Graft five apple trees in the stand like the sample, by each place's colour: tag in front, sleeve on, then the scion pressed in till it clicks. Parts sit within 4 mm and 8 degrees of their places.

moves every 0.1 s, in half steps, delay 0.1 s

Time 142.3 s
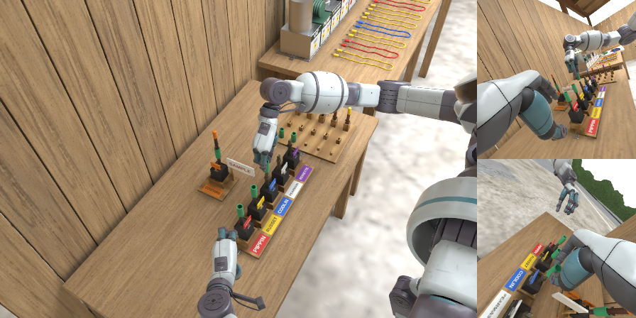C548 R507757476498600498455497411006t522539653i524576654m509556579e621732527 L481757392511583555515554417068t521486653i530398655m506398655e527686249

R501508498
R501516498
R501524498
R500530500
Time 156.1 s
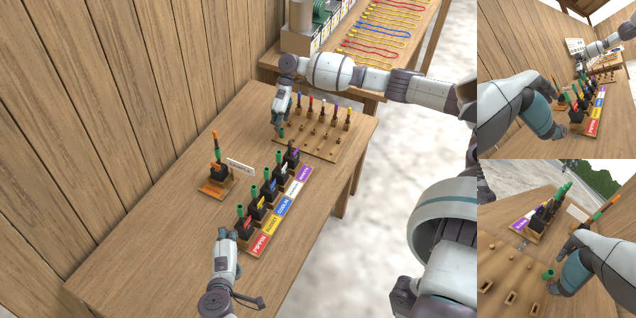C548 R525792561500600501449501414034t522520653i521595655m509554593e631727533 L481757392511583555515554417068t521486653i530398655m506398655e527686249

R500540500t500511500i501489500
R498528499t500511500i501489500
R500518500t500510500i501489500
Rt500510500i501493500
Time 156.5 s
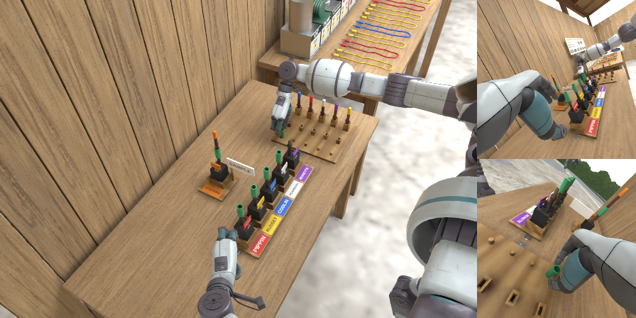C548 R525799561500600500449500414017t522531653i523583655m509554593e630729532 L481757392511583555515554417068t521486653i530398655m506398655e527686249

Rt500509500i501493500
R500500500t500502499i501495499
Rt500504498i501490497m500500497
R500500500t501509496i502486495m500499496
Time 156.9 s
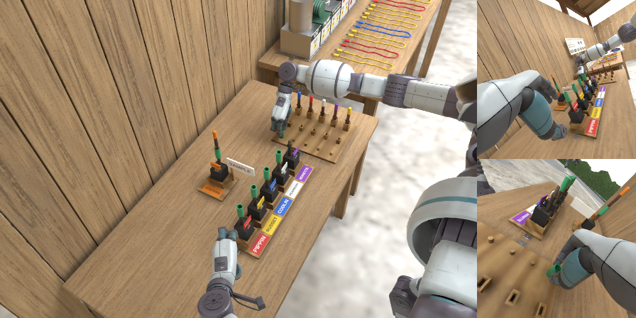C548 R525800561499600500449500414007t521538654i523577656m509554593e630730531 L481757392511583555515554417068t521486653i530398655m506398655e527686249

R500490500i502489496
R500476500t502513497i502489497m500500496
R500464500m500500496
R500460500m500500496
